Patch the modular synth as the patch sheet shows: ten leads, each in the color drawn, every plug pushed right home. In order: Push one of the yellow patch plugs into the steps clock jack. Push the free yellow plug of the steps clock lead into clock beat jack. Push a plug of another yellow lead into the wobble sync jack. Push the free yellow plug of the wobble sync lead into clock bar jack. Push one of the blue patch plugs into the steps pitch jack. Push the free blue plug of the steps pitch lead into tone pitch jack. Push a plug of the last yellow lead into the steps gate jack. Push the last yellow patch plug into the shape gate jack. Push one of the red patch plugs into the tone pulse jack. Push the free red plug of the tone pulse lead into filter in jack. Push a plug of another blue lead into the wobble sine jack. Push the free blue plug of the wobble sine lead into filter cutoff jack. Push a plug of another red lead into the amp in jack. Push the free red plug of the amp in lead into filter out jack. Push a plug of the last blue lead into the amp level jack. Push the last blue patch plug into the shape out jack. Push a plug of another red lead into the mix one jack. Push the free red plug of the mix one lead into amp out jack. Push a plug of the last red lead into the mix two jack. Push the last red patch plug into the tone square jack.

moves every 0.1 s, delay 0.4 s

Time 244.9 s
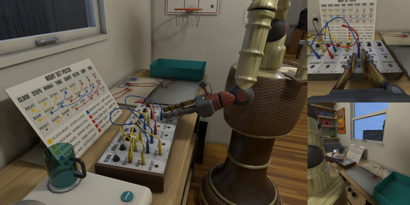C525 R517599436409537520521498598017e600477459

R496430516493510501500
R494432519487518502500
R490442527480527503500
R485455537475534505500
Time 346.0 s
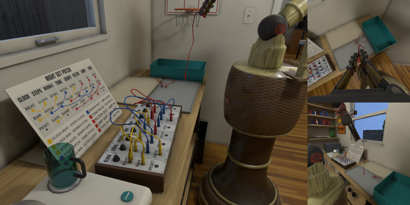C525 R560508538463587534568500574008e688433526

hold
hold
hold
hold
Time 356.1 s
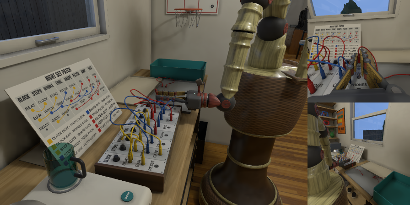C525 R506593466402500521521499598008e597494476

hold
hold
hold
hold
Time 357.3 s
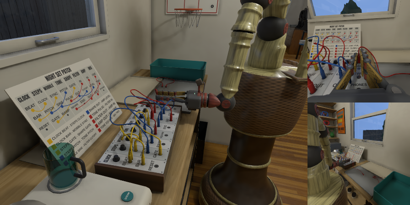C525 R506593466402500521521499598008e597494476

hold
hold
hold
hold
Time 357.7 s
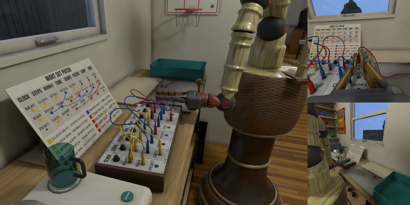C525 R506593466402500521521499598008e597494476

hold
hold
hold
hold
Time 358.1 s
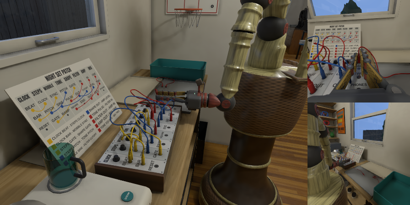C525 R506593466402500521521499598008e597494476

hold
hold
hold
hold
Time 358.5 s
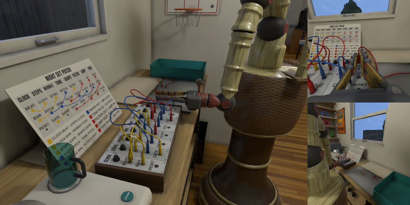C525 R506593466402500521521499598008e597494476

hold
hold
hold
hold
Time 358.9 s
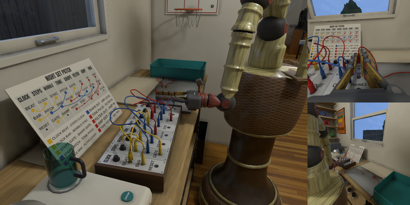C525 R506593466402500521521499598008e597494476

hold
hold
hold
hold
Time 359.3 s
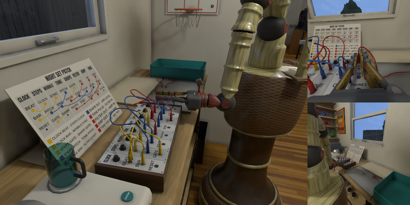C525 R506593466402500521521499598008e597494476

hold
hold
hold
hold
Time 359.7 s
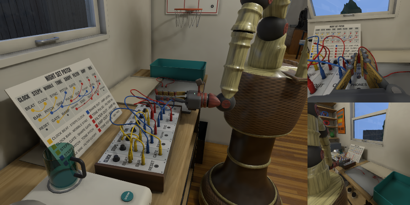C525 R506593466402500521521499598008e597494476

hold
hold
hold
hold
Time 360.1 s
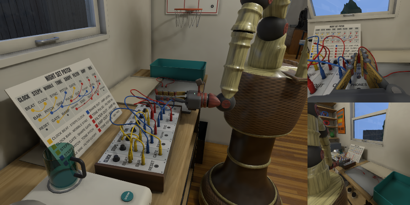C525 R506593466402500521521499598008e597494476

hold
hold
hold
hold
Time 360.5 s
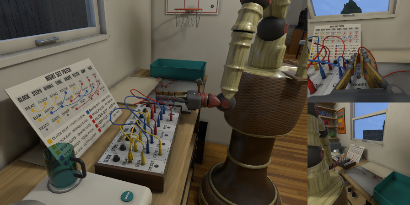C525 R506593466402500521521499598008e597494476

hold
hold
hold
hold
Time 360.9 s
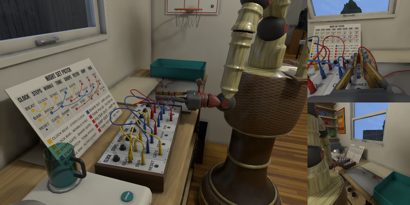C525 R506593466402500521521499598008e597494476

R502502500
R502505499501500500500
R502506499
R501504500
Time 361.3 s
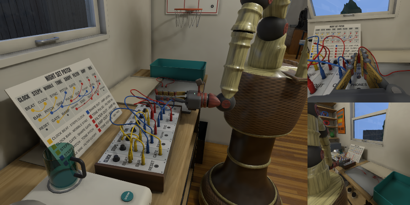C525 R506593466402500521521499598008e597494476

R502504501
R501504502
R501504501
R501505501
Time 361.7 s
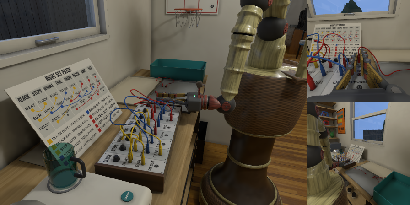C525 R507596466402500521521498598008e597496475

R501504501
hold
hold
hold
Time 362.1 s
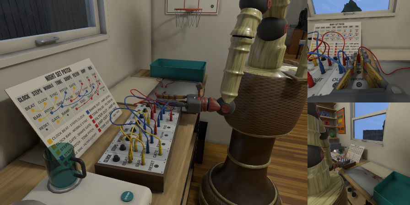C525 R507598466402500521521498598008e596498474

hold
hold
R501503501
R501506501
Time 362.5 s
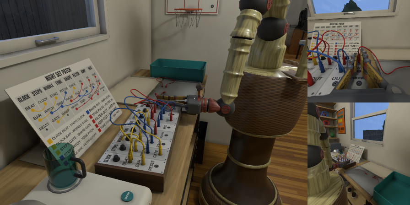C525 R507598466402499521521498598008e596499474

R501508501
R501509501
R501506501
hold
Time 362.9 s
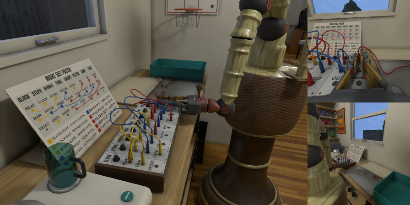C525 R507599466402499522522498598008e596499474

hold
hold
hold
hold
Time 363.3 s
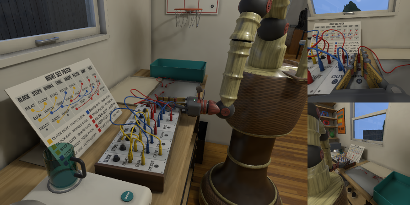C525 R507600466402498522522499598008e595501473

hold
hold
hold
hold
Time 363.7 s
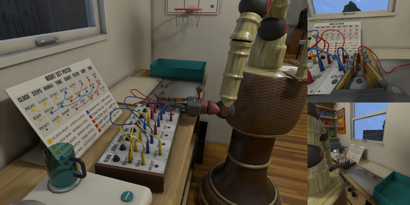C525 R507600466402498522522499598008e595501473

hold
hold
hold
hold
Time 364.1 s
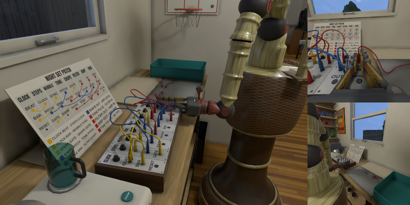C525 R507600466402498522522499598008e595501473

hold
hold
hold
hold
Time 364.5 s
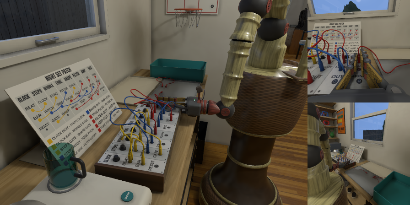C525 R507600466402498522522499598008e595501473

hold
hold
hold
hold
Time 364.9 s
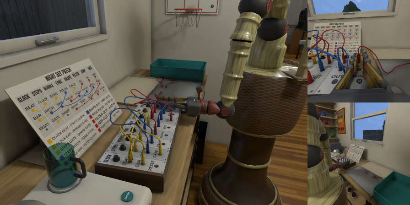C525 R507600466402498522522499598008e595501473

hold
hold
hold
hold
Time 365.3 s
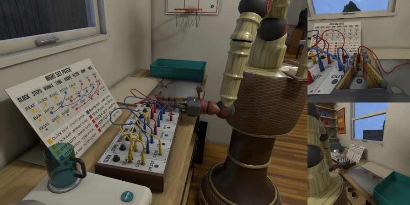C525 R507600466402498522522499598008e595501473

hold
hold
hold
hold
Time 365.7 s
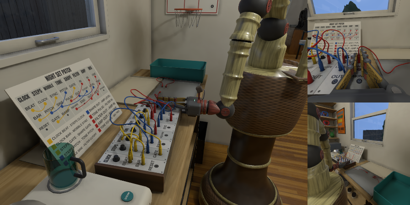C525 R507600466402498522522499598008e595501473

hold
hold
hold
hold
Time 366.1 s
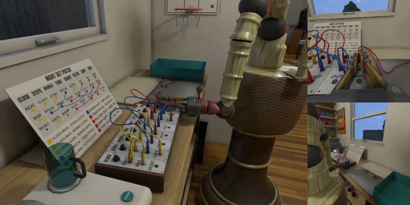C525 R507600466402498522522499598008e595501473

hold
hold
hold
hold
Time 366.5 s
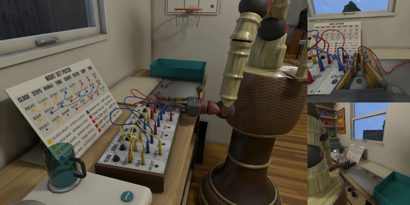C525 R507600466402498522522499598008e595501473

hold
hold
hold
hold
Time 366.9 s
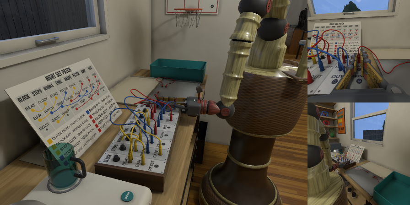C525 R507600466402498522522499598008e595501473

hold
hold
hold
hold
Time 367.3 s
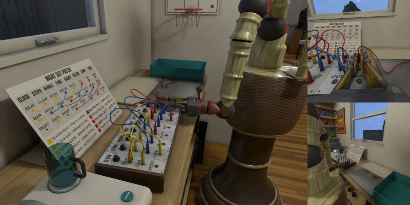C525 R507600466402498522522499598008e595501473

hold
hold
R501503501
R501500501500500498510
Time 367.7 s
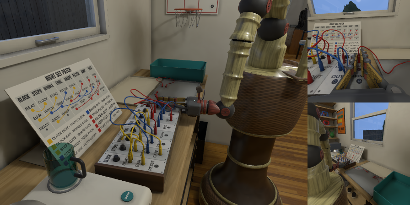C525 R507600466402498522522499598008e595501473

R502499501500500498509
hold
hold
hold
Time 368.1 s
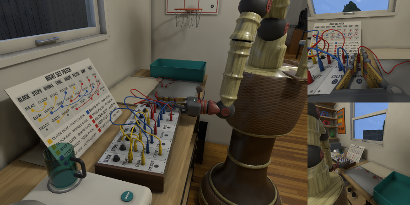C525 R507600466402498522522498598008e595501473

R501498501
R502498501
R507498500
R515497498
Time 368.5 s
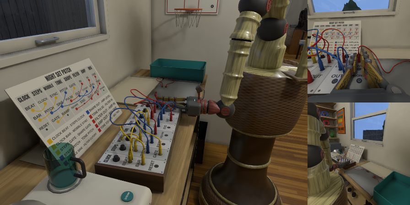C525 R507600466402500522522498598014e596500473

R533497493
R551496489
R561491486
R559482487500500501507
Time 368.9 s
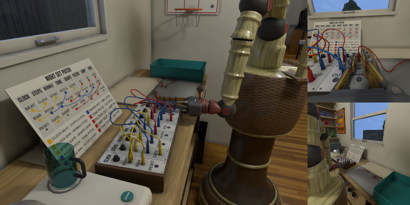C525 R509600465402500522522498598017e596500473

R542463494
R522444502498502500500
R508436507490509499500
R504440509481517499500
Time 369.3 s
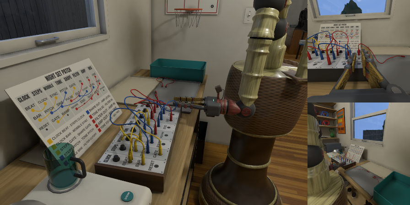C525 R529598461402500521521498598017e607497468

R503452507473524500500
R503464506468529502500
R503472510466533504500
R502476515466534506500
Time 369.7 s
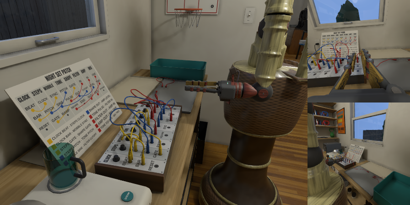C525 R538577462404504528528506596021e618478472

R501483522467535509500
R500490527468536511500
R499498528470537513500
R499503527472537515500
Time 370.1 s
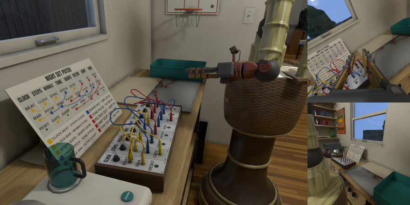C525 R539562466425524561564548560024e621462480

R500509526474538516500
R500510525475539517500
R499511525477539518500
R499510525479540519500
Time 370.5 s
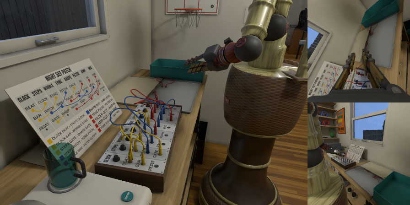C525 R539561475452543576570571505024e617460484

R499511525481541519500
R499511525482542519500
R499511524484543520500
R499510524485543520500
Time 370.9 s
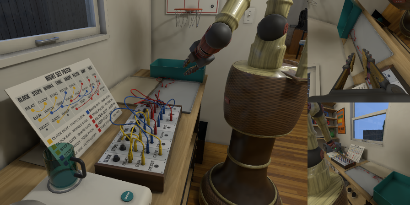C525 R538566485482562576537576447024e611460490

R499510523486544519500
R498510524487545519500
R498511524489545518500
R498511523490546518500
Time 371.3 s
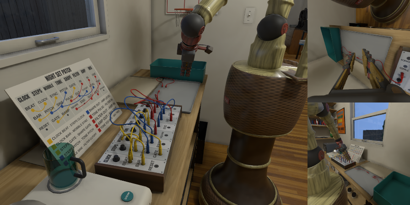C525 R537571495506578562477561425024e607459498

R498512522490547517500
R498513521491547517500
R498516521492547516500
R498518519492548515500
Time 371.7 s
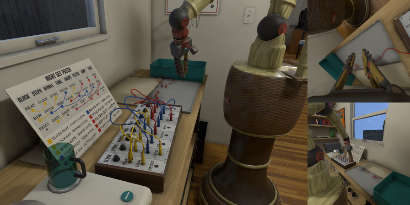C525 R535576504517591538421536450024e607458507

R498523517492548515500
R498528515492546514500
R499533512494535510500
R500534508497522506500
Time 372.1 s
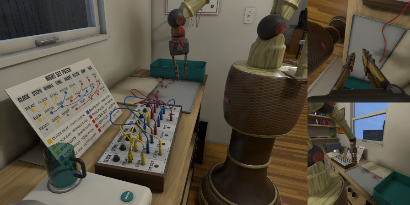C525 R534584513512599512402509519024e612458517

R501527504499509503500
R501515501
R501505500
hold
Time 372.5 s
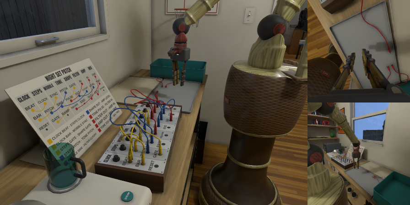C525 R533595518501600500422501562024e614460520

R501499500500500500500
R501498501
hold
hold
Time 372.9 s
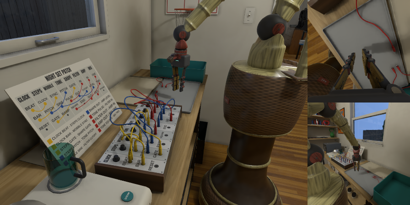C525 R533602518500600500425500566024e612463521

hold
hold
hold
hold
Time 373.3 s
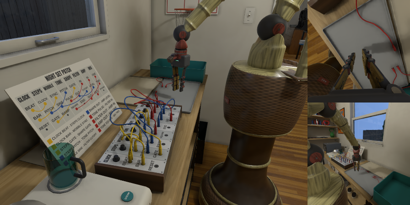C525 R533602518500600500425500566024e611463521

hold
hold
hold
hold
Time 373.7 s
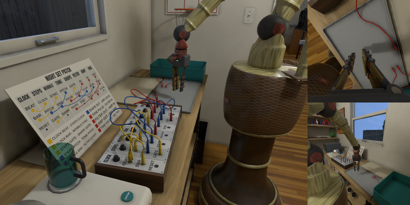C525 R533602518500600500425500566024e611463521

hold
hold
hold
R500493501500499500500
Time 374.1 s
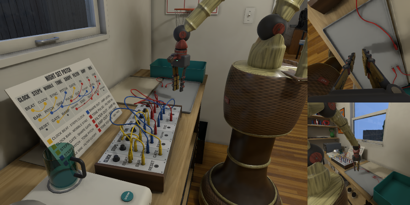C525 R533602518500600500425500566024e611463521

R497486502500497500500
R488472506500487500500
R478464511500475500500
R461470517500466500500
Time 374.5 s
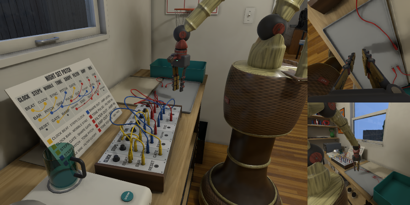C525 R533602518500600500425500566024e611463521

R450487522500463499500
R445505525500461499500
R447515524501462500500
R461523518501472501500
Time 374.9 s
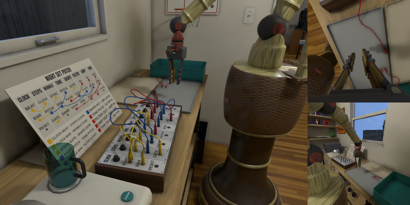C525 R523589522500600500408500540024e609460522

R477526512500484502500
R492521505500494502500
R498512502
hold
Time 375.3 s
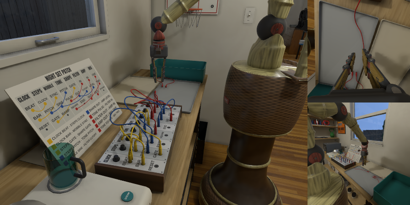C525 R503594529502600500400502495024e593466524

R501501500
hold
hold
hold
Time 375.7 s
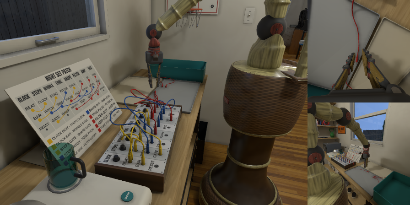C525 R499602532501600500401501486024e585472526

hold
hold
R502498499
hold
Re487492500
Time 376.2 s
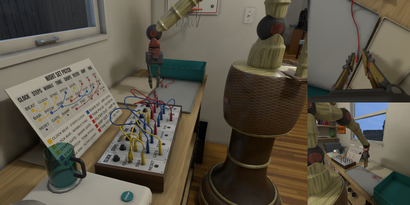C525 R499602531500600500401500486024e585472526

hold
hold
R501503494500499500491e498508497
R502508486
R504517475500499500500
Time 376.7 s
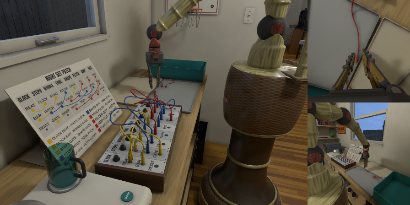C525 R499602531500600500401500486024e584470526

R503521470
R504526475
R503525485
R501517495
